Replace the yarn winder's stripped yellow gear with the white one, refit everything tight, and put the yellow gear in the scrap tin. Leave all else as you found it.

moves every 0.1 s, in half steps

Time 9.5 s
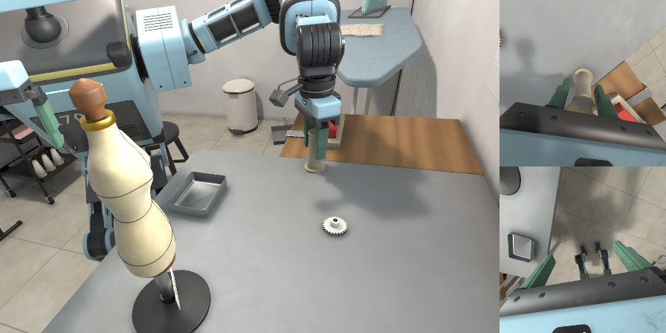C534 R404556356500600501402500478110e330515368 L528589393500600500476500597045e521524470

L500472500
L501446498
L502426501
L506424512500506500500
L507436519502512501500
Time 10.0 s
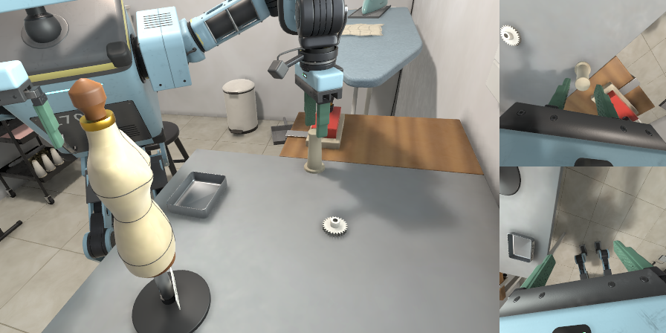C534 R404556356500600501402500478110e330515368 L528574394500600499478501597045e520520471

L506464514502510501500e491480509
Le488472503
L500500500e487472498
L506500516500510500495e495490515
L518498551500530500500e506522547
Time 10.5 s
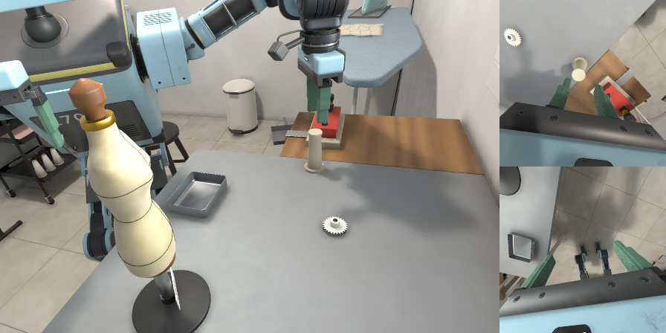C534 R404556356500600501402500478110e330514368 L529570397500600500485500599040e517515473

L526500575500546500500e513546570
L527504577500552500500e506538571
L525506577500550500500e491512569
L529508583500552500500e478488569
L533508593500558500500e472486573
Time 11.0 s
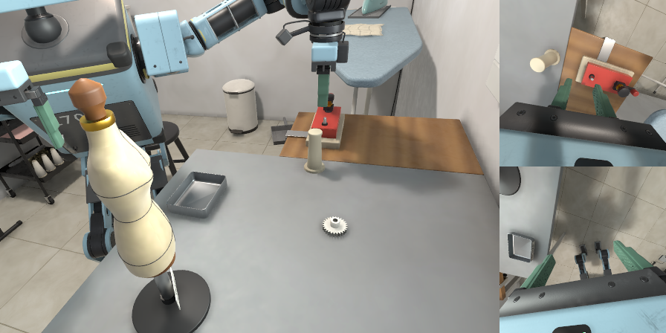C534 R404556356500600501402500478110e330515368 L537570418500600499529501596040e517521492

L534508596503558499500e475502570
L531508588503556499500e477508562
L525508568502544501500
L516504545500528500500
L508502524500514500500
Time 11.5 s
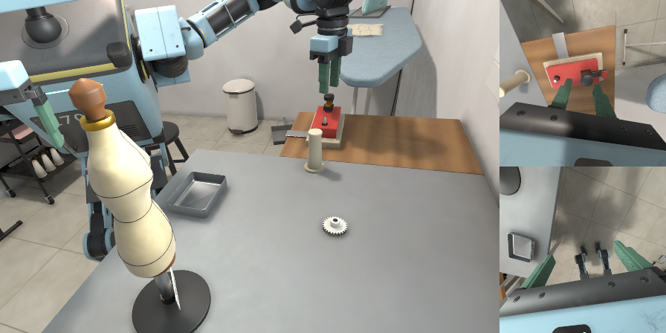C534 R404556356500600501402500478110e330515368 L545572438500600499567501575040e511521507

L503500508502506501500
L502500501
hold
hold
L500504500
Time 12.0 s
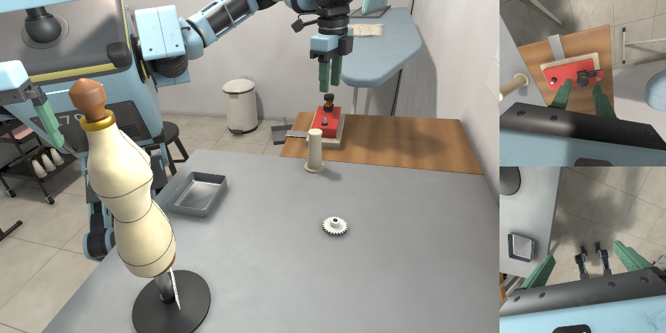C534 R404556356500600501402500478110e330515368 L545572439500600500569500573040e511521508

L501510498
L503520499
L503530499
L500528500
L500520500
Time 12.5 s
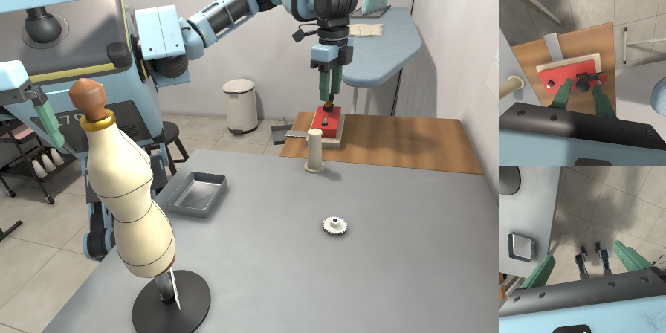C534 R404556356500600501402500478110e330515368 L545578439499600500569500573040e511522507

L500512500
hold
hold
L500500500498500499475
hold
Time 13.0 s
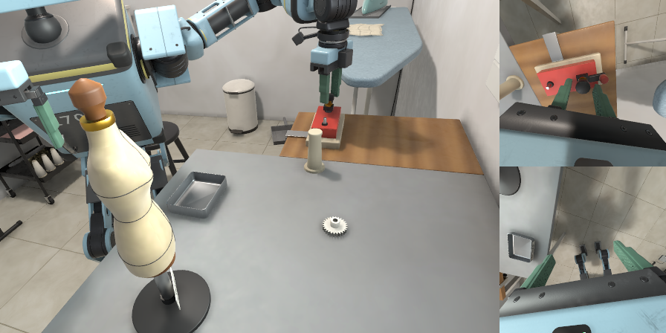C534 R404556356500600501402500478110e330515368 L546579439500600499568500573032e511522508

hold
hold
hold
hold
L500500500503454499500
L500500500503408499500
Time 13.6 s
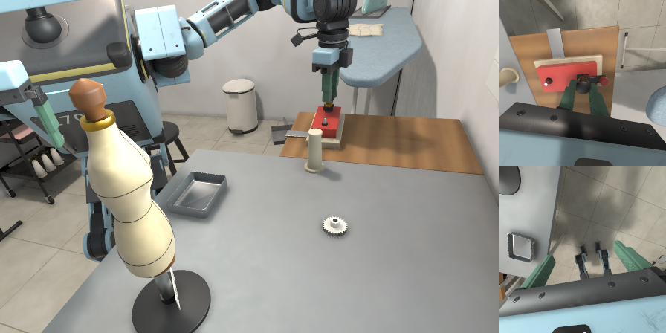C534 R404556356500600501402500478110e330515368 L546579439500600500551500586025e511522508

L500500500500388500500
L499500502500386500500
L499500502503386499500
L500500500502388501500
L500500500500388500500e489466486
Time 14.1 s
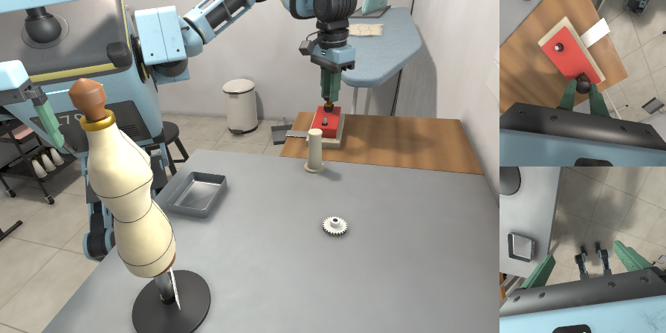C534 R404556356500600501402500478110e330515368 L545579439500600500451500587025e508515506

L500500500502388501500
L500500500502388501500
L502500501503388499500
L502500501502386501500e483460476
L502500501502386501500
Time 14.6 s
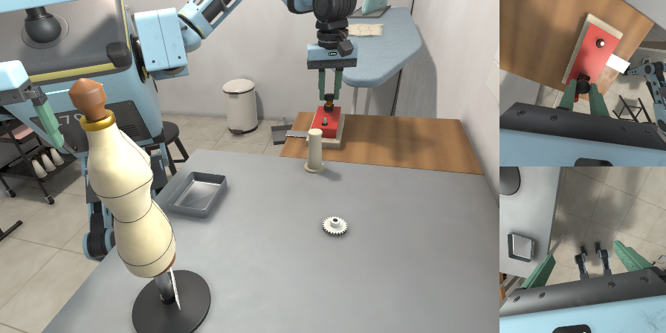C534 R404556356500600501402500478110e330515368 L545579439500600500400500501025e505505501

L504498502502388501500
L504498502500388500500e482458469
L505498503501386498500
L505498503503386499500
L506498505503390499500e478464458
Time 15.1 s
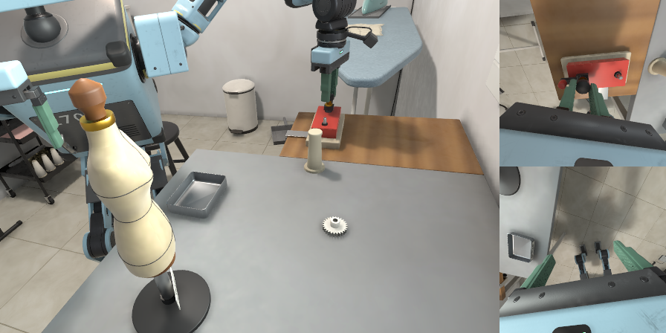C534 R404556356500600501402500478110e330514368 L545579438499600500448499415025e500495493

L506498505503396499500e482474469
L506498505503398499500e493490488
L506498505504398497500e498498499
L508498506504396497500e497496496
L507498508504396497500e496494494
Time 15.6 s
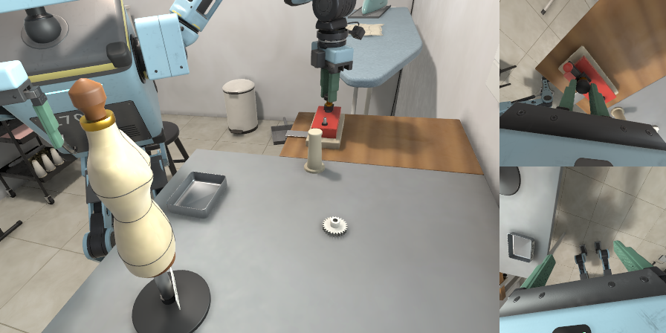C534 R404556356500600501402500478110e330515368 L545579438499600499540499408025e497492489

L507498508504398497500e497496496
L507498508503398499500e500500500
L506498510504398500500e501502503
L506498510504396500500e501502503
L506498510504404500510e496496494
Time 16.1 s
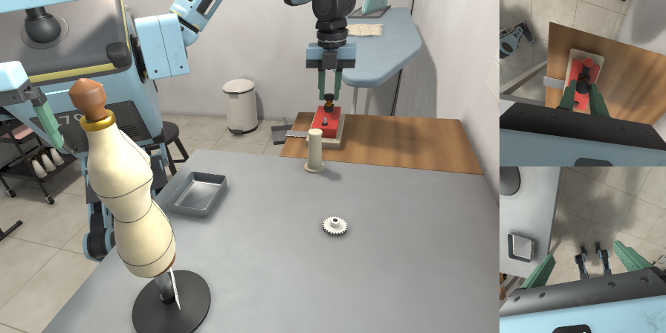C534 R404556356500600501402500478110e330515368 L545579438500600498598500478026e497492490

L505498509504440500500e496492489
L503498504502478501500
hold
L499502502500508500500
L498502499500548500500e524540547
